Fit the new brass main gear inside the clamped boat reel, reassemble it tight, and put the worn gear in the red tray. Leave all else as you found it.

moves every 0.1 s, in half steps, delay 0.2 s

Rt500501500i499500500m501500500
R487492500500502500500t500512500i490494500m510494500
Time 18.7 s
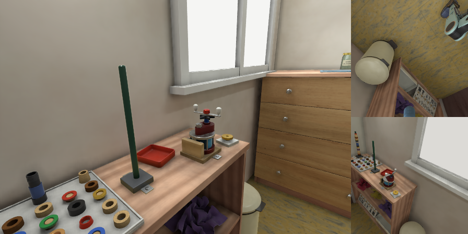C516 R684535395500600501463501407142t500418647i571541647m429541647e679417328

R464480499500504500500
R439466498500506500500t500510499i491495499m509495499
R419454498500510500500t500507499i491495499m509495499
R408446496500510500500t500506500i490495500m510495500
R402444496500510500500t500505500i490494500m510494500
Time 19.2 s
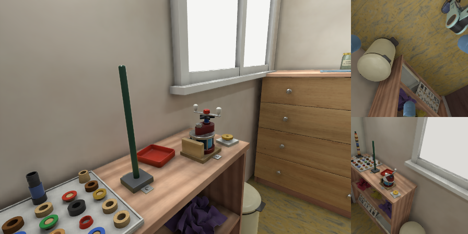C516 R675529395500600501460501408122t500431647i559534647m441534647e677416325

R402444496498512501500t500506500i489494500m511494500
R406446498498512501500t500507500i490494500m510494500
R417452499500510500500t500508500i490494500m510494500
R436464498501506502500t500508500i490494500m510494500
R462478499500504503500t500509500i490494500m510494500
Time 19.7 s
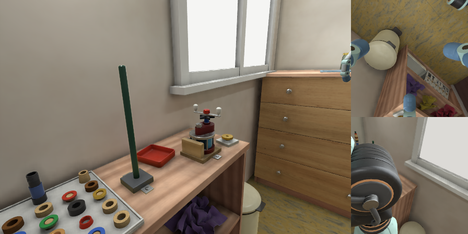C516 R649514394501600501450501413091t500441646i544526647m456526647e672415319

Rt500509500i490494500m510494500
Rt500511500i490494500m510494500
Rt500512500i490494500m510494500
Rt500512500i489494500m511494500
Rt500512500i491495500m509495500
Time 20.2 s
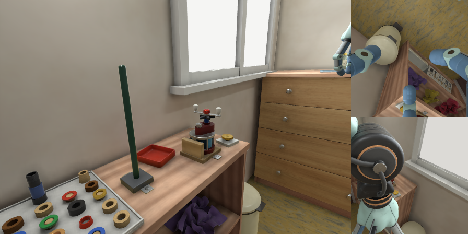C516 R642510394500600501448501415059t500456647i530517647m471517647e670415318

R500500500t500512500i495497500m505497500
Rt500512500i497498500m503498500
Rt500502500i496498499m504497499 B506502500
Rt500503498i492495497m508495497 B516505500
Rt500502499i498499499m502499499 B527508500
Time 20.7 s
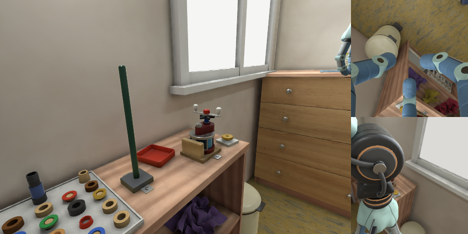C516 R642510394500600501448500414032t500475647i520511647m480511647e670415318

Rt500507499i495497498m505498498 B537511500
Rt500509498i493496497m507496497 B545513500
Rt500498501i502501501m498501501 B552515499
Rt500498501i506504502m494503502 B558517499
Rt500497502 B562519500
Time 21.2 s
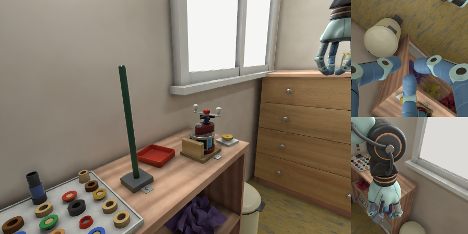C516 R623510396500600501448500414014t500481645i511507644m489507644e654415319

B563520500
Ri502501501m498501501 B564519500
B562518499
B559518499
B554516500
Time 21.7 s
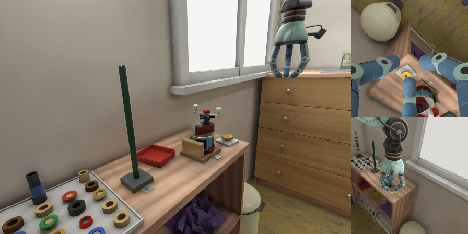C516 R588510398500600501448501415028t500478647i519511646m481511646e619415322

B547514500
B538512500
B529509500
B521506500
B510503500
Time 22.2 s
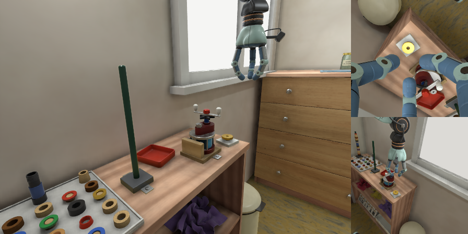C516 R561510401500600501448500415028t500478647i519511647m481511647e591415325

hold
hold
hold
hold
hold
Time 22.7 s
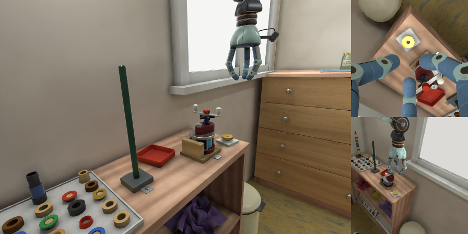C516 R558510401500600501448500415028t500478647i519511647m481511647e585415325

hold
R486506495500512500500
R468514491500524500500
R448522484500538500500
R434528479500550500500
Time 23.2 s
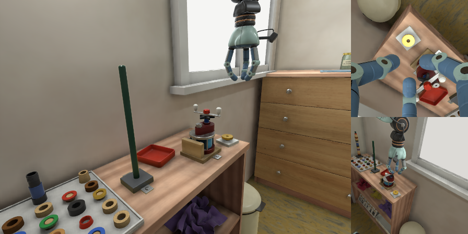C516 R555511400500600501443500418028t500478647i519511647m481511647e585415325

R425532476500558500500
R421534477500562500500
R422534476500562500500
R431530477500556500500
R447522482501542502500
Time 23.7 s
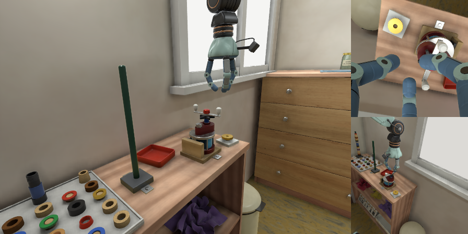C516 R536519395501600500411501455028t500478647i519511647m481511647e578418327

R464516489501528502500
R482508496498516501500
R494502499
hold
hold
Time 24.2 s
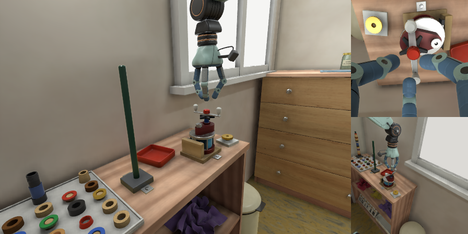C516 R526524391501600500402501483028t500478647i519511647m481511647e572422329

R500500500
hold
R500502500502512499500t500499500m499501500
R500504500500536497500
R497506500500558497500
R496510498500570497500
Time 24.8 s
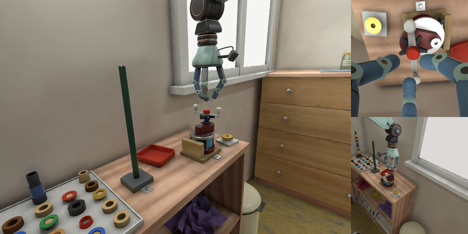C516 R526524391501600500401501486029t500478647i519511647m481511647e572422329

R498512497499576496500
R499512498499578496500
R497514500498580497500
R497514500499578498500
R497518500498576497500
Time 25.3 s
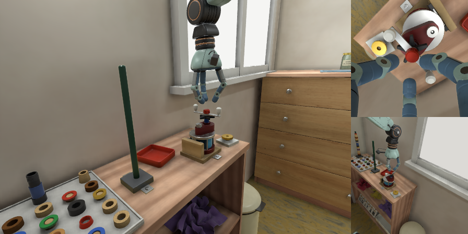C516 R525526391504600499412504548030t500477647i519511647m480512647e570423331

R497524500498574497500
R498526501497556500500
R500526500497532500500
R502520499497512500500
hold
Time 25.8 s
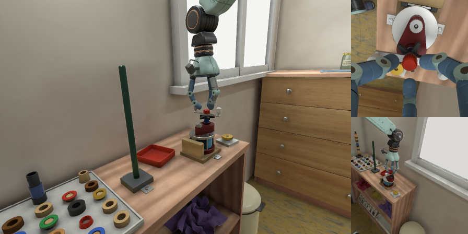C516 R524532391503600494461507592030t500477647i519511647m480512647e568426335

R500502500500500500500
hold
hold
R500502500
R500504500t500505500i496497500m504497500
hold
